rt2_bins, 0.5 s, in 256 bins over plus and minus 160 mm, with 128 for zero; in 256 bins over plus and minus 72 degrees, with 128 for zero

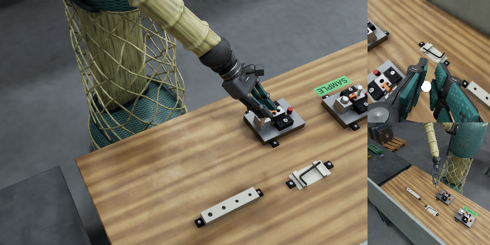R 842 -40 212, 62 35 -71, 34 -93 -15, 15. Base. Camera 1290 -682 1123, -48 38 -79, 62 79 0

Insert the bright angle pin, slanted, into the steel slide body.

0 99 208 110 135 127 128 255 128 128 128
